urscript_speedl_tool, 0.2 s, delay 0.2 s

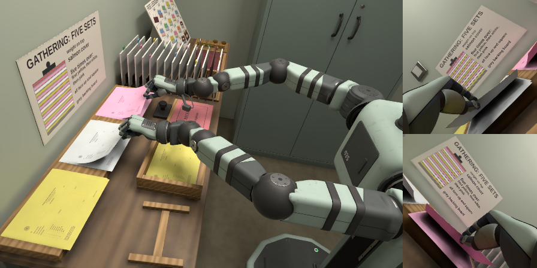R -134 530 846, -69 71 8, -71 -70 9, 0, tips 12 32 105, 14 43 105, 5 37 59, -8 34 52. L -167 530 620, -70 71 10, 70 71 -9, 0, tips 13 -33 106, 15 -44 106, 5 -37 59, -8 -34 53. Base. Camera 610, 7 63 78, 99 -11 0

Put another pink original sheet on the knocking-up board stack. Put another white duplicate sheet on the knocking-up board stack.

speedl(in_tool([0.000, 0.000, 0.000, 0.00, 0.00, 0.00]), a=5) # right
rq_move(255) # right
set_thumb([0.000, 0.000, 0.000]) # right
set_index([0.000, 0.000, 0.000]) # right
set_middle([0.000, 0.000, 0.000]) # right
set_ring([0.000, 0.000, 0.000]) # right
speedl(in_tool([0.003, -0.060, -0.121, 0.33, 0.05, -0.25]), a=5) # left
rq_move(255) # left
set_thumb([0.000, 0.000, 0.000]) # left
set_index([0.000, 0.000, 0.000]) # left
set_middle([0.000, 0.000, 0.000]) # left
set_ring([0.000, 0.000, 0.000]) # left
set_base([0.000, 0.000, 0.00])
